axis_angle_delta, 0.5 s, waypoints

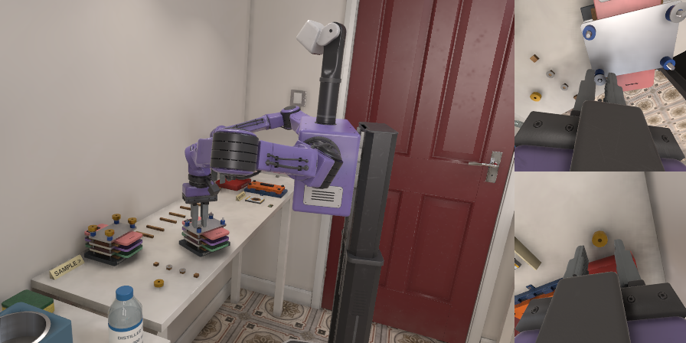R 486 -438 54, 0 0 -100, 88 -48 0, 40. L 404 174 104, 0 0 -100, -85 -52 0, 17. Base. Camera 123 1192 566, 11 -96 -27, -99 -13 6

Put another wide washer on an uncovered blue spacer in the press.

right position: 0.0 0.0 0.0
left position: 0.0 0.0 -0.8; rotation: 0.29 -0.40 -0.87 0.5; gripper: 1.4
base: 0.0 0.0 0.0
